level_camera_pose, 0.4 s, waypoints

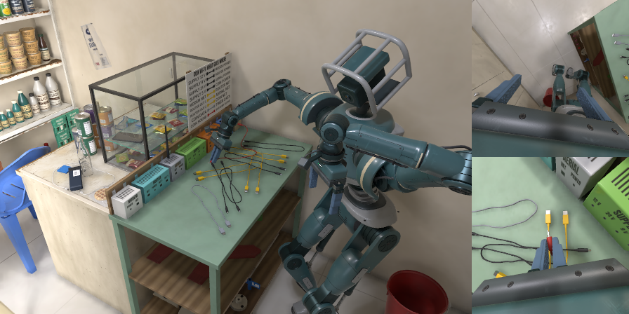R -90 929 1457, -36 90 -24, -54 0 84, 10. L 248 626 801, 0 100 0, -28 0 96, 110. Base. Camera 1800, 1 53 85, 100 -2 0
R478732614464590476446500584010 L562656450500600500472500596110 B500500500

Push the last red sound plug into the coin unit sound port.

R489732642457590499499501600000
